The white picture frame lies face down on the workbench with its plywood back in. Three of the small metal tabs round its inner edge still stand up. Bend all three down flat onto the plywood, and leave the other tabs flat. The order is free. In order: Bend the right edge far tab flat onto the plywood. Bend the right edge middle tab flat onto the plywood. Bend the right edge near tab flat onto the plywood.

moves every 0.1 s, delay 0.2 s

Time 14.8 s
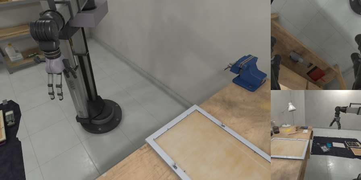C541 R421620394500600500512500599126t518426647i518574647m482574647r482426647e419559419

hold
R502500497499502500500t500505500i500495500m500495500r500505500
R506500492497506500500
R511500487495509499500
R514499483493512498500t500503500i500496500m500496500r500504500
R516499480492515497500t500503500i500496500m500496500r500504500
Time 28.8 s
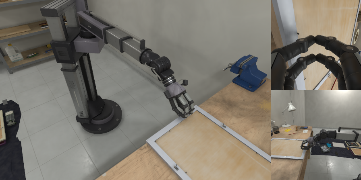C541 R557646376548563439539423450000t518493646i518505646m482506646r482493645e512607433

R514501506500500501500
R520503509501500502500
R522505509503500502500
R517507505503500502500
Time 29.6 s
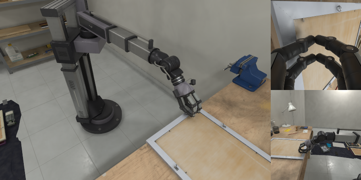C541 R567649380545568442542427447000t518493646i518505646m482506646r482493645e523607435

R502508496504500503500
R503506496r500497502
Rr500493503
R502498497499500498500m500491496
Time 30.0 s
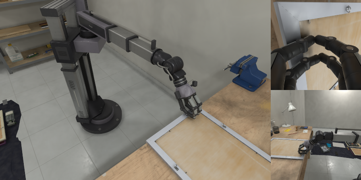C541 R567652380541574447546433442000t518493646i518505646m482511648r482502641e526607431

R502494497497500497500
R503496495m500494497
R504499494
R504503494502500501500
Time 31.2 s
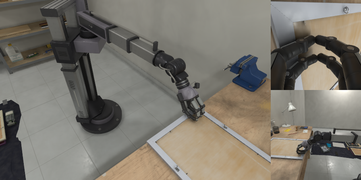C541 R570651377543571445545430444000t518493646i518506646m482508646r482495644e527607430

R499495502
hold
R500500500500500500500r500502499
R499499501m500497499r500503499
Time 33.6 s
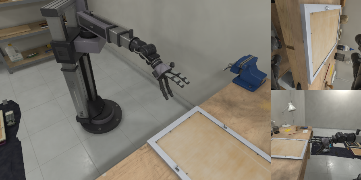C541 R548636404555547431529412463126t518426646i518573646m482574647r482426647e498607465

hold
hold
hold
hold
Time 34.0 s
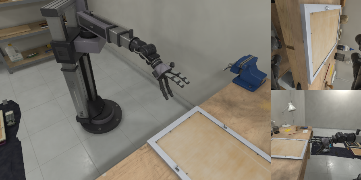C541 R548636404555547431529412463126t518426646i518574646m482574647r482426647e498607465

hold
hold
hold
hold
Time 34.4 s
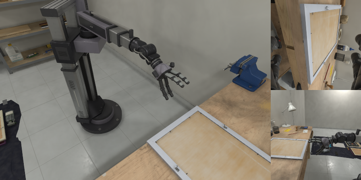C541 R548636404555547431529412463126t518426646i518574646m482574647r482426647e498607465

done
